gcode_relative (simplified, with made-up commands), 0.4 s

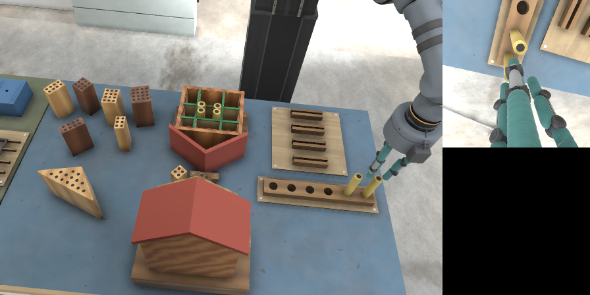R 685 198 943, -1 0 -100, -50 -86 1, 32. Base. Camera 1177 -196 1666, -58 0 -81, -8 100 6

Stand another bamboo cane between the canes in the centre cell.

G91 G1 X3.1 Y9.6 Z0.1
